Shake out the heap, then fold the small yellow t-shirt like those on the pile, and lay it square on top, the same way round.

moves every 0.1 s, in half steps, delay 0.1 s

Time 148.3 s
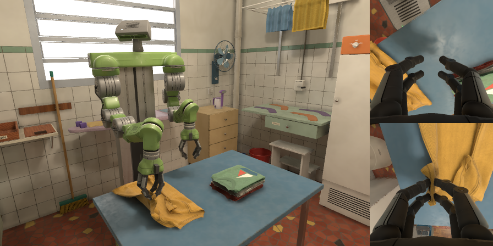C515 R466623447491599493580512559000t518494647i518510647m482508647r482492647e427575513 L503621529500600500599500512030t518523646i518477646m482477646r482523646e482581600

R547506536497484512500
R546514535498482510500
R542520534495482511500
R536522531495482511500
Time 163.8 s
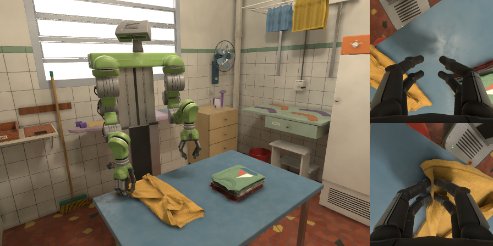C515 R427647485502600503540497592002t518494647i518512647m482511647r482493648e396596553 L503621529500600500599500512030t518523646i518477646m482477646r482523646e483584599

Rt500507497i500491497m500491496r500510495
Rt500519490i500475487m500475486r500526484
Rt500529482i500462475m500461473r500539471
Rt500531478i500458470m500458469r500542466
R500502504t500531479r500542467
Rt500530479i500458471m500458470
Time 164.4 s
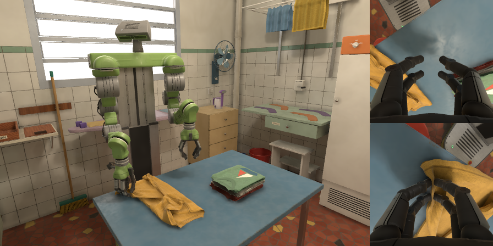C515 R428647485502600503540497592000t518496647i518512646m482510646r482494647e396596553 L503621529500600500599500512030t518523646i518477646m482477646r482523646e483584599

R499502506
R501502507
R501502507
R501502507
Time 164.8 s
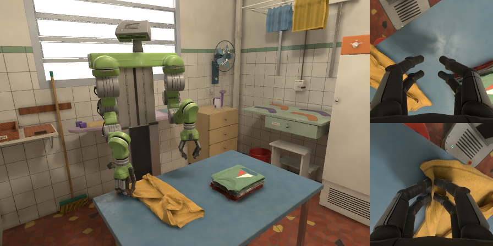C515 R428647486502600503540497592000t518496647i518512646m482510646r482494647e396596554 L503621529500600500599500512030t518523646i518477646m482477646r482523646e483584599

hold
R501502507
hold
hold
